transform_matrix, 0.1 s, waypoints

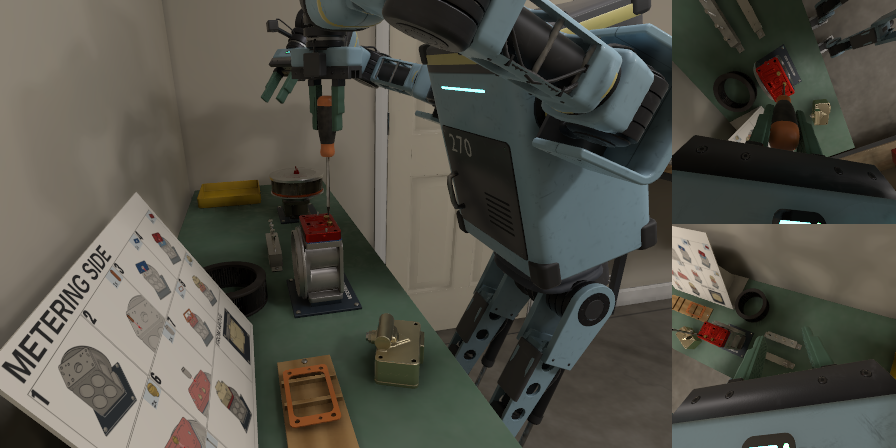R 471 -278 1213, 54 34 -77, 54 -84 0, 50. L 401 32 1184, 1 0 -100, -74 67 -1, 29. Base. Camera 535 779 1276, -18 -92 -35, -98 20 -3
right matrix: 0.645 0.536 0.545 0.471 0.413 -0.844 0.342 -0.278 0.643 0.005 -0.766 1.213; gripper: 0.050
left matrix: -0.668 -0.744 0.009 0.401 -0.744 0.668 -0.005 0.032 -0.003 -0.010 -1.000 1.184; gripper: 0.029
base: 0.000 0.000 0.000

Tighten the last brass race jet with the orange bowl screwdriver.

right matrix: 0.650 0.538 0.538 0.472 0.416 -0.843 0.341 -0.278 0.637 0.002 -0.771 1.213
left matrix: -0.131 -0.991 0.005 0.402 -0.991 0.131 -0.010 0.026 0.009 -0.006 -1.000 1.183; gripper: 0.011
